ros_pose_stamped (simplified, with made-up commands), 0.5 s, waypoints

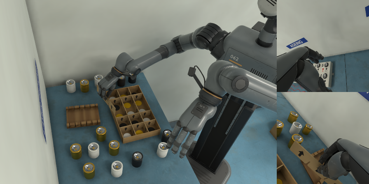R 404 -548 148, 10 -4 -99, 97 -21 11, 0, tips 17 40 123, 24 55 124, 6 53 125, -14 43 56. L 619 -20 535, 0 0 -100, -100 0 0, 96, tips 17 13 122, 29 -106 123, 6 -107 125, -18 -107 121. Base. Camera 1102 118 1186, -58 -39 -71, -63 77 9
right_pose: {position: {x: 0.4038, y: -0.5483, z: 0.1479}, orientation: {x: 0.777, y: 0.627, z: 0.029, w: 0.047}}
right_gripper: {position: 0.0000}
right_thumb: {thumb_x: 0.0167, thumb_y: 0.0399, thumb_z: 0.1233}
right_index: {index_x: 0.0242, index_y: 0.0551, index_z: 0.1238}
right_middle: {middle_x: 0.0056, middle_y: 0.0532, middle_z: 0.1248}
right_ring: {ring_x: -0.0136, ring_y: 0.0432, ring_z: 0.0562}
left_pose: {position: {x: 0.6192, y: -0.0197, z: 0.5347}, orientation: {x: 0.707, y: -0.707, z: 0.000, w: 0.000}}
left_gripper: {position: 0.0960}
left_thumb: {thumb_x: 0.0169, thumb_y: 0.0126, thumb_z: 0.1220}
left_index: {index_x: 0.0291, index_y: -0.1060, index_z: 0.1235}
left_middle: {middle_x: 0.0056, middle_y: -0.1069, middle_z: 0.1246}
left_ring: {ring_x: -0.0180, ring_y: -0.1070, ring_z: 0.1210}
base: {forward: 0.0000, left: 0.0000, turn_left: 0.000}

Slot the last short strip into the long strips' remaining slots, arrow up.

right_pose: {position: {x: 0.3466, y: -0.5098, z: 0.1461}, orientation: {x: 0.566, y: 0.822, z: 0.042, w: 0.037}}
right_gripper: {position: 0.0006}
right_thumb: {thumb_x: 0.0187, thumb_y: 0.0552, thumb_z: 0.1176}
right_index: {index_x: 0.0237, index_y: 0.0479, index_z: 0.1210}
right_middle: {middle_x: 0.0056, middle_y: 0.0451, middle_z: 0.1211}
right_ring: {ring_x: -0.0134, ring_y: 0.0434, ring_z: 0.0561}
left_pose: {position: {x: 0.6190, y: -0.0197, z: 0.5348}, orientation: {x: 0.707, y: -0.707, z: 0.000, w: 0.000}}
